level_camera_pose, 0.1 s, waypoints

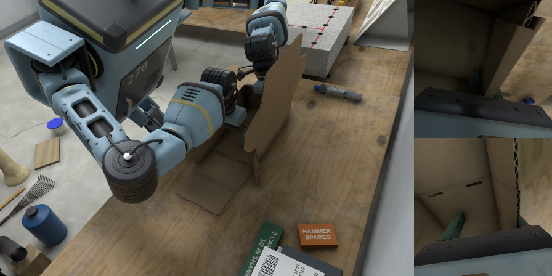R -19 642 649, 6 99 10, -82 -1 58, 83. L 133 640 749, 22 96 -15, 56 1 83, 18. Base. Camera 658, -10 70 71, 99 14 0
R495661412506599510418499558083 L533660437522596485556501583018 B500500500

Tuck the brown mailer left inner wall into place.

R495663412503599511419496558084 L533659437523596484556501583058 B501501500
